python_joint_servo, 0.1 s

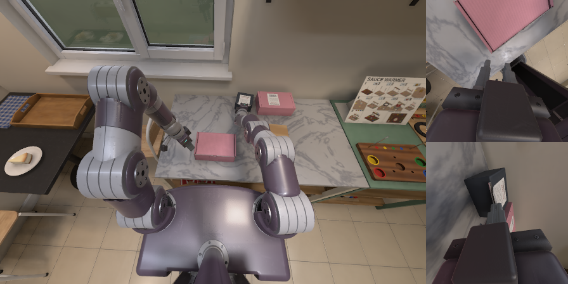R joints -6 79 33 27 35 -31 -114, 752 -187 92, 90 -21 -38, 37 -8 92, 0. L joints 1 14 38 109 44 24 -88, 375 131 191, 3 -28 -96, -73 -66 17, 30. Torso joints 782. Base. Camera 11 2 861, 50 1 -86, 3 -100 0
right.servo_j([-0.098, 1.385, 0.580, 0.466, 0.613, -0.536, -1.991])
right.gripper.move(0.000)
left.servo_j([0.014, 0.244, 0.660, 1.901, 0.761, 0.415, -1.539])
left.gripper.move(0.030)
torso.move(0.782)
base.move(0.000, 0.000, 0.000)

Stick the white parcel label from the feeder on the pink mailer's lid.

right.servo_j([-0.098, 1.386, 0.580, 0.465, 0.613, -0.535, -1.990])
